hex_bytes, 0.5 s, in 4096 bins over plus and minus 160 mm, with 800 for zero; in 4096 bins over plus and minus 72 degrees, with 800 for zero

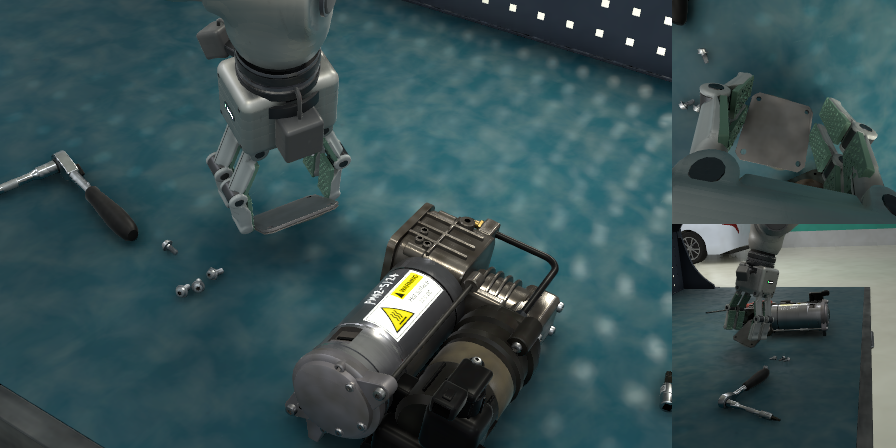R -36 508 720, -1 95 31, 89 -13 44, 69. Camera 576, 2 61 80, 100 -3 0

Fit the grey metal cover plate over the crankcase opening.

65A8FF7F1838435582762
